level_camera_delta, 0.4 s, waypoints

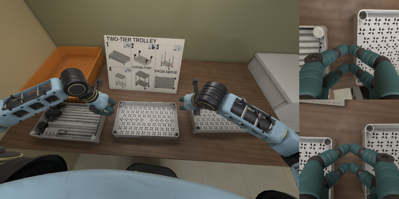R 178 479 292, 0 91 42, 100 0 1, 0, tips 19 -5 130, 19 8 131, -19 7 130, -19 -7 130. L -190 487 266, 18 98 9, 98 -17 -6, 0, tips 19 5 130, 19 -8 131, -19 -7 130, -19 7 130. Base. Head 8 56. Camera 590, 0 83 56, 100 0 0

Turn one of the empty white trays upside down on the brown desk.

R500516500501500500501t500503500i500497498m500496499r500504499 L500516500500500501500t500499499i500503498m500503499r500497499 B500500500
